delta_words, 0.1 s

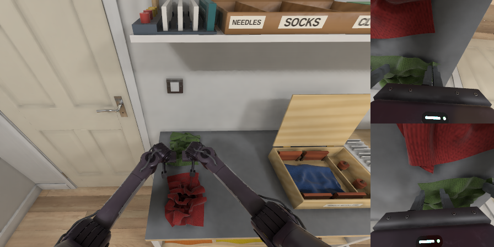R 40 722 498, 0 91 42, -100 0 0, 38. L -100 724 492, 0 91 42, -100 1 -1, 2. Base. Head 0 42. Camera 1547, 0 67 74, 100 0 0

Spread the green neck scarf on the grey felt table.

R down 7 near 1 tipaway 0 L close 2 B500500500
